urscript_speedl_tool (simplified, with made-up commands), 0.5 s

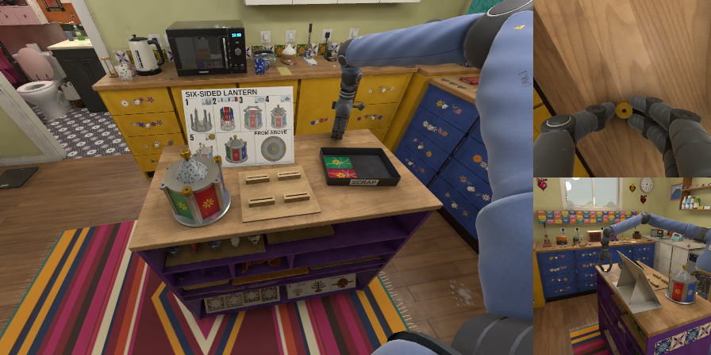R 338 532 879, 1 100 1, -30 1 -95, 19, tips 0 -21 177, 15 20 178, -15 20 178. Camera 554, 0 68 73, 100 0 0

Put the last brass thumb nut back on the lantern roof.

speedl(in_tool([0.000, 0.000, -0.023, 0.00, 0.00, 0.00]), a=5)
rq_move(255)
set_thumb([0.000, 0.027, -0.011])
set_index([0.000, -0.025, -0.009])
set_middle([0.000, -0.024, -0.007])
